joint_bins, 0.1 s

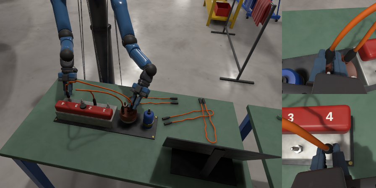R joints -29 32 72 -11 -72 20, 675 70 137, 55 10 -83, 17 -98 0, 17. L joints 34 39 57 45 -66 -62, 724 477 168, 75 -27 -60, -34 -94 0, 16. Torso joints 787. Base. Camera 1397 622 930, -71 -11 -70, -19 98 3

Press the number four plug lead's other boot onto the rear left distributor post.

128 128 123 128 133 129 0 128 129 121 130 132 123 1 128 128 128 128
